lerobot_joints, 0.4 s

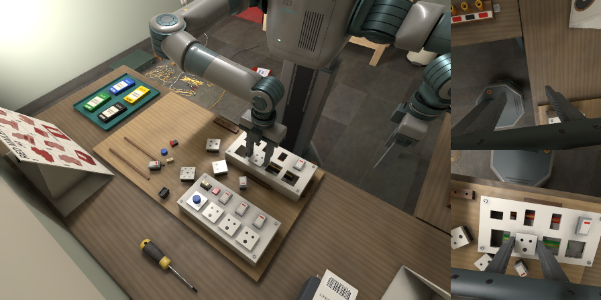R joints 90 3 -97 97 -91 83 -86, 516 105 76, 0 0 -100, 0 100 0, 52. L joints 128 85 -121 139 98 -93 -37, 363 418 167, 0 0 -100, 100 0 0, 90. Torso joints 715. Base. Camera 950 320 727, -48 -39 -79, -60 80 -3
{"right_j1.pos": 90.5, "right_j2.pos": 3.5, "right_j3.pos": -97.2, "right_j4.pos": 97.0, "right_j5.pos": -90.7, "right_j6.pos": 82.6, "right_j7.pos": -86.3, "right_grip.pos": 41, "left_j1.pos": 128.4, "left_j2.pos": 85.1, "left_j3.pos": -120.6, "left_j4.pos": 138.8, "left_j5.pos": 97.6, "left_j6.pos": -92.7, "left_j7.pos": -36.9, "left_grip.pos": 70, "t1.pos": 714.9, "forward.pos": 0.0, "left.pos": 0.0, "turn_left.pos": 0.0}

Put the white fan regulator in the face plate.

{"right_j1.pos": 92.7, "right_j2.pos": 6.2, "right_j3.pos": -95.4, "right_j4.pos": 96.3, "right_j5.pos": -88.1, "right_j6.pos": 84.5, "right_j7.pos": -94.3, "right_grip.pos": 41, "left_j1.pos": 128.4, "left_j2.pos": 85.0, "left_j3.pos": -120.7, "left_j4.pos": 138.8, "left_j5.pos": 97.6, "left_j6.pos": -92.7, "left_j7.pos": -36.8, "left_grip.pos": 70, "t1.pos": 715.0, "forward.pos": 0.1, "left.pos": -0.2, "turn_left.pos": 0.0}
